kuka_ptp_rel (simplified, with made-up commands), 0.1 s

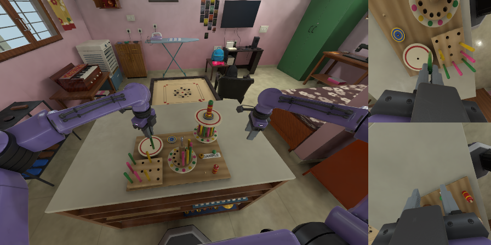R joints 148 61 23 101 -41 -88 157, 487 -399 183, 0 0 -100, -94 34 0, 48. L joints 105 30 82 90 -41 -110 -26, 522 97 222, -1 1 -100, -86 52 1, 11. Torso joints 782. Base. Camera 132 -12 661, 71 -10 -70, -14 -99 0

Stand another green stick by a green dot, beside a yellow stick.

R: PTP_REL {A1 -0.09, A2 -0.07, A3 0.05, A4 -0.07, A5 0.04, A6 0.02, A7 -0.03}
L: PTP_REL {A1 0.15, A2 -4.09, A3 0.26, A4 -3.17, A5 0.78, A6 -0.23, A7 1.05}
L: GRIP(0.0)
